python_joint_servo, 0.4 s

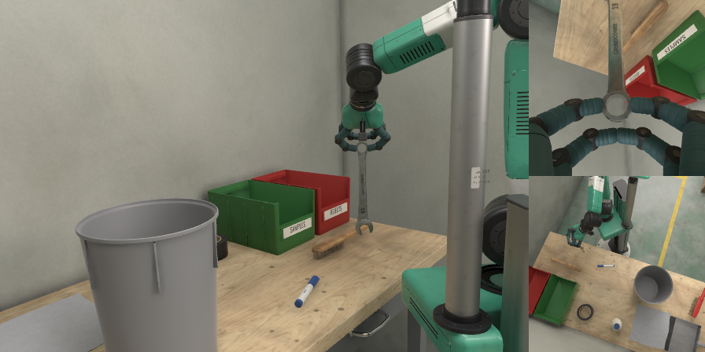R joints -58 -6 118 -46 61 1, 377 205 319, 65 -15 -74, 22 98 0, 22, tips 18 -18 131, 18 19 130, -18 6 130, -18 -6 130. Torso joints 801. Camera -724 483 488, 98 -3 -21, -4 -100 -6
arm.servo_j([-1.008, -0.111, 2.059, -0.806, 1.069, 0.017])
arm.gripper.move(0.022)
arm.move_thumb(0.018, -0.018, 0.131)
arm.move_index(0.018, 0.019, 0.130)
arm.move_middle(-0.018, 0.006, 0.130)
arm.move_ring(-0.018, -0.006, 0.130)
torso.move(0.801)

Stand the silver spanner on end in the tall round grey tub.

arm.servo_j([-1.188, -0.083, 1.829, -0.789, 1.195, -0.137])
arm.gripper.move(0.007)
arm.move_thumb(0.018, -0.009, 0.126)
arm.move_index(0.018, 0.005, 0.124)
arm.move_middle(-0.018, -0.006, 0.123)
arm.move_ring(-0.018, 0.006, 0.123)
